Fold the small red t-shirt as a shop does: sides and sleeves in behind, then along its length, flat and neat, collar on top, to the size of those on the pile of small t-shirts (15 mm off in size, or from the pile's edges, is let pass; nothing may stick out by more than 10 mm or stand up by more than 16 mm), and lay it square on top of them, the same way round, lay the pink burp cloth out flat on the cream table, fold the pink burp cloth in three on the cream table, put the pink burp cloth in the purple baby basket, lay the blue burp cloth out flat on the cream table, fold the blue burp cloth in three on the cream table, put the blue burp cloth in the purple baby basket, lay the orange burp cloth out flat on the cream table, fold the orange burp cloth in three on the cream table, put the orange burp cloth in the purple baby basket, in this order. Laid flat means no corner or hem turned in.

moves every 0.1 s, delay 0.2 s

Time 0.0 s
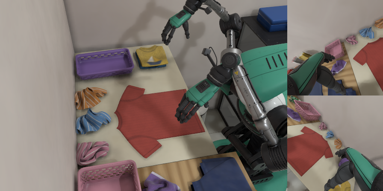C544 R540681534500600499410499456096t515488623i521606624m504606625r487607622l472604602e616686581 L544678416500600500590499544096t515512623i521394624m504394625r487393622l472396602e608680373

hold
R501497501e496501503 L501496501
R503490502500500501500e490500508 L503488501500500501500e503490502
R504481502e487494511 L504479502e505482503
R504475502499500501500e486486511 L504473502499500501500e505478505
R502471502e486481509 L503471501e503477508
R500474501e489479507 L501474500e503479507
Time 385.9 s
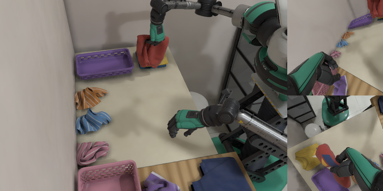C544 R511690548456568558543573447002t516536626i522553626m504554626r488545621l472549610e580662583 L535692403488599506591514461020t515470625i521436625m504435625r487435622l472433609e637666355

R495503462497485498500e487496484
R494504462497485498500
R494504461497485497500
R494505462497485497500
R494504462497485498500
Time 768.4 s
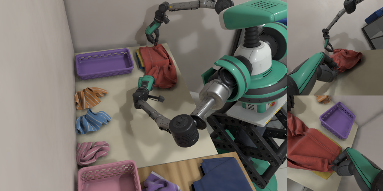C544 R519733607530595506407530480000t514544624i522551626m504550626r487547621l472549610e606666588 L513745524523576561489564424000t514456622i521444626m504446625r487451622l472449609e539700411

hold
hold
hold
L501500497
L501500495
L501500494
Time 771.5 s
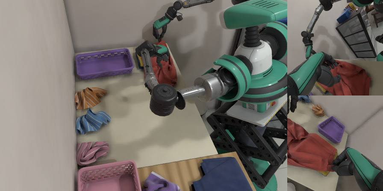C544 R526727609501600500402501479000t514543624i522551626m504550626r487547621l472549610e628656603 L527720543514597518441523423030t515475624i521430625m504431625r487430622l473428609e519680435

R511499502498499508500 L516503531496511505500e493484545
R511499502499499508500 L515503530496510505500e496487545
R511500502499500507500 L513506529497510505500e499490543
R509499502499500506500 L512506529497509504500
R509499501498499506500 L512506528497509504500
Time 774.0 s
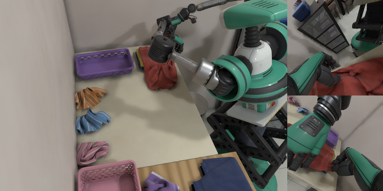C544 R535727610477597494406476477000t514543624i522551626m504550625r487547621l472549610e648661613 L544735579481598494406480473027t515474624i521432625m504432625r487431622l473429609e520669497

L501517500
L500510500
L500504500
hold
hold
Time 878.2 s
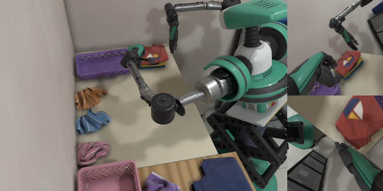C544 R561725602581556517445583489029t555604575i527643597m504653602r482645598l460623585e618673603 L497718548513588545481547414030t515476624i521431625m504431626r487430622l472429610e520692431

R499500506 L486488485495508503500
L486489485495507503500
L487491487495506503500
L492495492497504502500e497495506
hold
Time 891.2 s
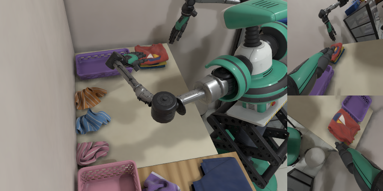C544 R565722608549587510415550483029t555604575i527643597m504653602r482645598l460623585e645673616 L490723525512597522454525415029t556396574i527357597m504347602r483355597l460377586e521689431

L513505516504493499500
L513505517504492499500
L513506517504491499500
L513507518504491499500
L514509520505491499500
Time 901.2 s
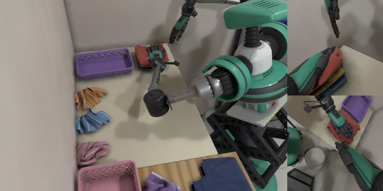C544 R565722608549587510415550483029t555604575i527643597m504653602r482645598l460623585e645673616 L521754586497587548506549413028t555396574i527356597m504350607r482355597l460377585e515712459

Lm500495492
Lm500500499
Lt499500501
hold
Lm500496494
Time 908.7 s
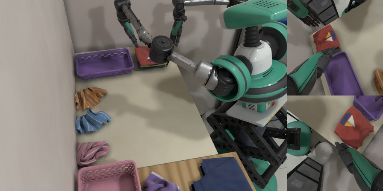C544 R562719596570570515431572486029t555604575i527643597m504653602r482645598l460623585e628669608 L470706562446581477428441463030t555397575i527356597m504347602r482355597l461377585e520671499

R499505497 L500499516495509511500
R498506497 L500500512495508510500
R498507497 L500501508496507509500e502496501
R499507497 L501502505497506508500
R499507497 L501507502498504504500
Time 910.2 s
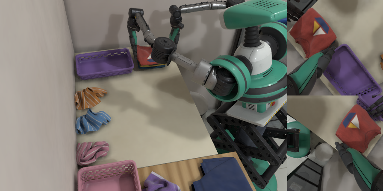C544 R559728592570570515432572486029t555604575i527643597m504653602r482645598l460623585e624673607 L470722573423561481441421485030t555397575i527356597m504347602r482355597l461377585e523677506

R494496498 L504500501
R494495499 L505500501
R494494498 L506499500
R493494498 L506499500
R493496498 L505500501
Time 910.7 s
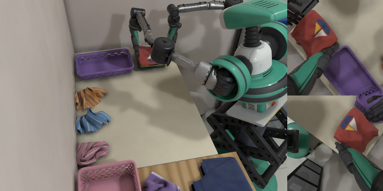C544 R556726592570570515432572486029t555604575i527643597m504653602r482645598l460623585e621673605 L472723574423561481440421485030t555396575i527356597m504347602r482355597l461377585e522677506

R493497498 L505500501
R493498498m500501498 L506500501
R493499499 L505499501
R493500498500500500500 L504500501m501499500
R494500499m500503497e494496494 L504500501
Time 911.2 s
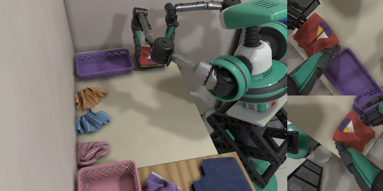C544 R552724591570570515432572486028t555604575i527643597m504651605r482645598l460623585e618673602 L475722574423561481440421485030t555396575i527356597m504347602r482355597l461377585e522676505

R495500499m500503497e494497495 L504500500
R497500499 Lm500500499
Rm500501498
Li500500499m500499498
Lm500501500
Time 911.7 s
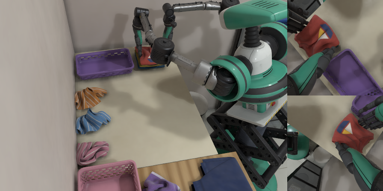C544 R550724590570570515432572486029t555604575i527643597m504654602r482645598l460623585e615672600 L477723574423561481440421485030t555396575i527356597m504348604r482355597l461377585e522676505

Li500500499m500501500
Rm501501499 Li500501500m500501500
Li500501500m500495494
Rm501501500 Li500497496
hold
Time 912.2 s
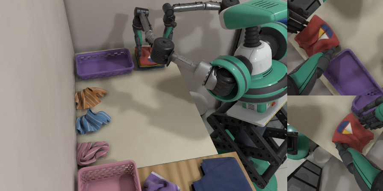C544 R550724590570570515432572486030t555604575i527643597m504654601r482645598l460623585e615672600 L476722574423561481440421485025t555396575i526360602m504353610r482355597l461377585e522676505

hold
Rm500501499
Rm500502498 Li501497496m500501500
R501498500 L496497499m500497496
R503494501 L488492497e503493503
R505492501m500501498 L483487497e505493505
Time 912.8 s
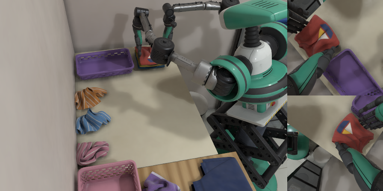C544 R550724590570570515432572486030t555604575i527643597m504655601r482645598l460623585e615672600 L476722574423561481440421485027t555397575i526360601m504350607r482355597l461377585e522676505

R508493501 L485484497
R511496502m500501499 L491481496
R512496503m500501498 L495473496
R514496504 L498471495
R515497504 L499475493
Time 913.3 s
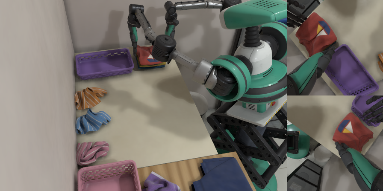C544 R553722591570570515432572486029t555604575i527643597m504653603r482645598l460623585e618671602 L470716573423562481440421485027t555397575i527360601m504350606r482355597l461377585e524674507

R514498505500500501500m500499501 L499483491501497497500
R513498506499500504500m500499501 L499492489503494493500
R511498508499500506500 L500497486505492491500
R510499510499500507500 L501499482506491489500m500501500
R509499511499500508500 L501499477506491489500m500497496
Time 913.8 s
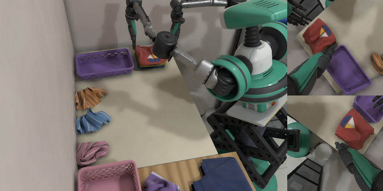C544 R560721594568572515430570485029t555604575i527643597m504653602r482645598l460623585e626670607 L469705569427566480437425481027t555396575i527360601m504350606r482355597l461377585e524670505

R508500513499500508500 L501500473506491488500m500496495
R507500513499501507500 L502501471506490488500e486501467
R506500513499501506500e516500506 L503501469506490487500i500497496
R505501513499500505500 L503501468506490487500
R504501513499500505500 L503501467506490487500
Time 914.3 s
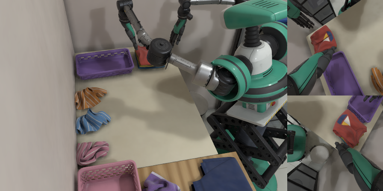C544 R564721600558580513421559484029t555604575i527643597m504653602r482645598l460623585e638671613 L471706557446581478428442462027t555397575i527360601m504350607r482355597l461377585e517671492

R502501509499500504500 L503502468506489487500
R501500505 L503502470506489487500i500501500
L503502473507490487500i500497496
L502503476508491488500
L503504479508491489500
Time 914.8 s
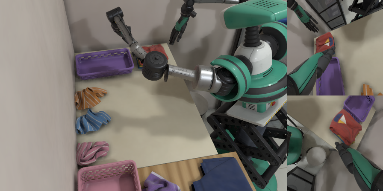C544 R565722605552585511417553483029t555604575i527643597m504653602r482645598l460623585e643672615 L474707540470593480426464442027t555397575i526360601m504350606r482355597l461377585e512675473

L505506481509491491500
L507508483510491492500
L508510484510492492500m500501500
L509510485509493492500i500501500m500497496
L510511487509493492500i501497496m500496495
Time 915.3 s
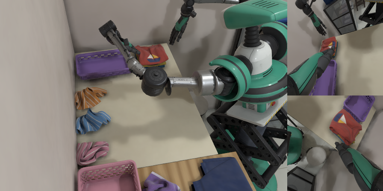C544 R565722605552585511417553483029t555604575i527643597m504653602r482645598l460623585e643672615 L477710530490599493433488427027t555397575i526359601m504350606r482355597l461377585e512681456

L510512488509493492500
L510512489508493493500
L510512490508494494500
L511512491508494494500
L510512492507494494500i500501500
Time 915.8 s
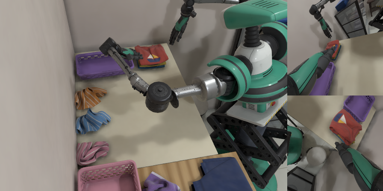C544 R565722605552585511417553483029t555604575i527643597m504653602r482645598l460623585e643672615 L482716524503600509443509418027t555397575i527359601m504350606r482355597l461377585e516687440

L510512493507494494500i500497496
L508509494505496495500
L504504497503498497500
hold
L500500500i500501500
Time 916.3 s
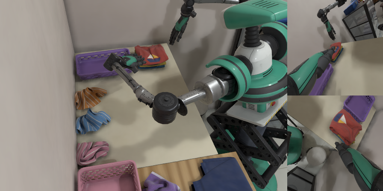C544 R565722605552585511417553483029t555604575i527643597m504653602r482645598l460623585e643672615 L488722520511597522454524415027t555397575i526360601m504350606r482355597l461377585e522688428

Li500498497
R500499497500500499500 L502501504500499500500
R500498493500500497500 L506502512502496500500i501495494
R500497491501500496500 L509503518503494499500
R500497490501500495500 L510504520503493499500
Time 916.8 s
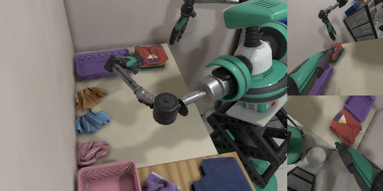C544 R565722605552584511417554483029t555604575i527643597m504653602r482645598l460623585e643672615 L488723521512597523455526415026t555397575i526360602m504350606r482355597l461377585e522689428

R500497489501500494500 L512505521503493499500i500501500
R499497488501500494500 L513505522504493499500
R498497488501500494500 L513506524504492499500
R497498487501500493500 L514507525504491499500i500495494
R496499487501499492500 L516508526505491499500
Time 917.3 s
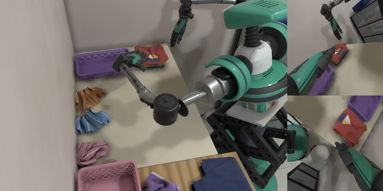C544 R565720600560579513423561484029t555604575i527643597m504653602r482645598l460623585e638670613 L494725532511595529466531411026t555397575i526361603m504350606r482355597l461377585e522689428

R495499488502499492500 L517508527505491499500
R494499488502500492500 L518509528505490499500
R493500488501500492500 L519510529505489499500i500501500
R493501489501500492500 L519510528505490499500i501497496e495500508
R493501490502500492500e480497486 L519510527505490499500m500501500
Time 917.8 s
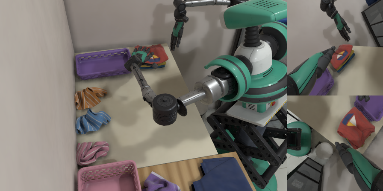C544 R563719593570569515432572486029t555604575i527643597m504653602r482645598l460623585e628669608 L501730546507592538482538409027t555397575i526359600m504350606r482355597l461377585e521691429

R493500491502500493500 L518509527505490500500m500497496
R492500491501500493500 L518510525504492500500m500496495
R492501492501500494500 L518510523503493500500
R493503493 L518510522503494500500i500501500
R493504495 L517509520503494501500i500497496
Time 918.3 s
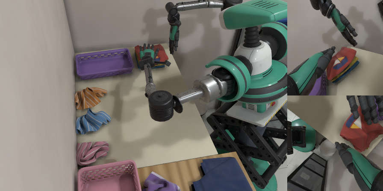C544 R560719588579558517443581489029t555604575i527643597m504653602r482645598l460623585e617669601 L511735561501589546499546411027t555397575i527359600m504351607r482355597l461377585e518692436

R492506495 L515509518503494501500
R491508495 L514509517503494500500
R491509496 L513509517503495500500
R493507497 L509509513502496500500i500501500
L504509506i500498497
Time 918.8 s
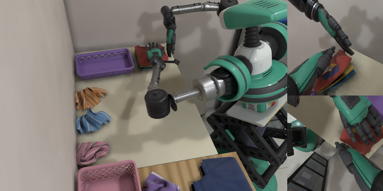C544 R556722585581556517445583489029t555604575i527643597m504653602r482645598l460623585e612671596 L519741572495587549508550414027t555397575i526359600m504350606r482355597l461377585e515699444

L502510501t500499500i500497496
L502512499t502500500
L501514499500500501500t503500500
L500516500t506502500
L500516500t505502500
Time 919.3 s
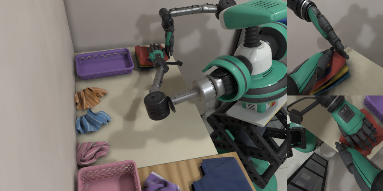C544 R554724584581556517445583489029t555604575i527643597m505653602r482645598l460623585e610673595 L521746576494586551512551415025t551394575i526360601m504350606r482355597l461377585e515705447

L501515500t506502500e501505502
Rm499501499 L501513500t506502499
L500512500t506502499
L500511499t506502500i500500499m500501500
Rm499502498 Li501497495m500496495
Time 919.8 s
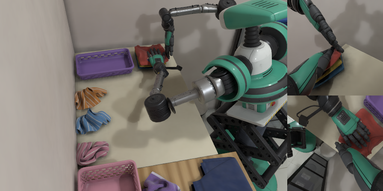C544 R554723584581556517445583489029t555604575i527643597m505652603r482645598l460623585e610672595 L521754576493586551512551415026t554395574i526359600m504350606r482355597l461377585e516709448

Lt505503501i501496494m500500499
Li501496493m500495492
Rm499502498 Lt505503502i500499496m500499497l499500500
Lt504503502i500499496m500498496
Rm500502497 Li500498494m500497494l499501500
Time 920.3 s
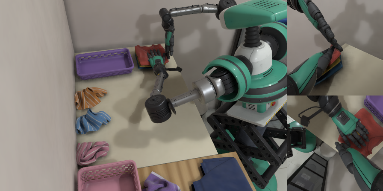C544 R554724584581556517445583489029t555604575i527643597m504653602r482645598l460623585e610673595 L521755576494585552512552415027t555395573i527357598m505350606r482355597l461377585e516710448

Lt504503502i500499499m500498497l500501500
Rm500503497 Lt504502502i500499501m500500501
Rm500502498 Li500500501l500500499
Lt504503502i500502503
Rm500502497
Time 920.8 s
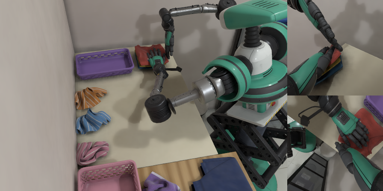C544 R554724584581556517445583489029t555604575i527643597m504653602r482645598l460623585e610673595 L521755576494586551512552415031t556396574i527355594m505346600r482355597l460378585e516709448

Rm500500499 Li500501502l501501501
Rm500501498 Lt503502502l501501502
hold
L500500500l500501502
L499491500l500499500
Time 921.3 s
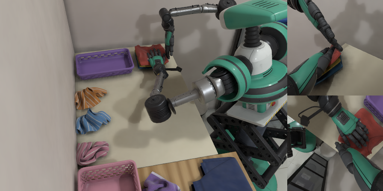C544 R554723584581556517445583489029t555604575i527643597m504652603r482645598l460623585e610673595 L521755576494586551512552415030t555396575i527356596m505347602r482355597l461378585e516709448

L499483500t504502501
L500477500t504502499
Rm500503497 L499478499t505501498
Rm500503497 L498483499t503500498l499500499
L489491498t506501498
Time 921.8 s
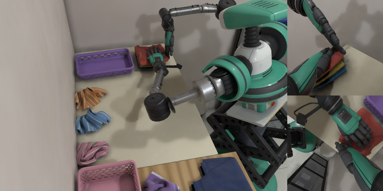C544 R554723584581556517445583489029t555604575i527643597m505653602r482645598l460623585e610672595 L521750575493586550512551415031t554397578i527356597m505347602r482355597l460377585e516706448

L476495498t505501498
Rm500499501 L467496497t501499499
R500500500m500498502 L467497496t497498499
L475500497t496498500l501500501
L487504498t499499500
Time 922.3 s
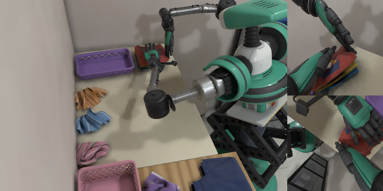C544 R554724584581556517445583489030t555604575i527643597m505655600r482645598l460623585e610672595 L512744575493586551511551415031t560398574i527356597m505347602r482355597l460377584e515700446

L496511499
L500518500
L500522500t499500500l499499499
L500524500t498499500
L500520500
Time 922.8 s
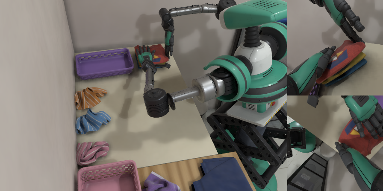C544 R554724584581556517445583489029t555604575i527643597m505654602r482645598l460623585e610673595 L505749574493586551511551415030t558397574i527356597m505347602r482355597l461377585e515700447

L500510500t499500500l500500499
Lt500500501
Lt500501501
Ll500499499
hold
